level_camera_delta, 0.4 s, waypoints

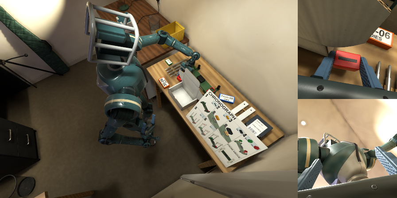R -115 896 323, 23 -82 53, 46 57 69, 110. L 137 1008 733, -56 71 -43, -60 0 80, 49. Base. Camera 1896, -12 87 47, 99 13 0

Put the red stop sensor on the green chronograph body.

R500500500 L529450485500467501490 B500500500
